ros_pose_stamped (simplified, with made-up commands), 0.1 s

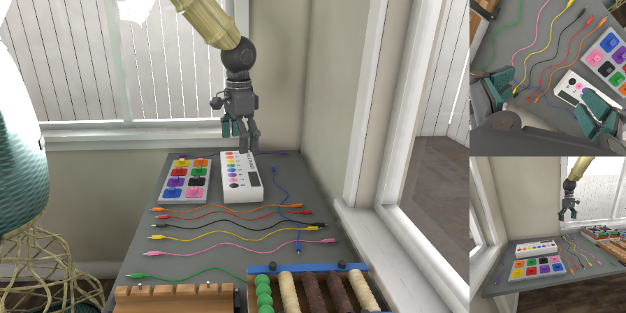R 699 -223 251, 0 0 -100, 0 100 0, 112. Camera 390 -962 574, 34 85 -41, 93 -38 -2
pose: {position: {x: 0.6991, y: -0.2231, z: 0.2514}, orientation: {x: 0.000, y: -1.000, z: 0.000, w: 0.000}}
gripper: {position: 0.1119}

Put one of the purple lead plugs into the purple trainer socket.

pose: {position: {x: 0.6979, y: -0.2138, z: 0.2512}, orientation: {x: 0.000, y: -1.000, z: 0.000, w: 0.000}}
gripper: {position: 0.0719}
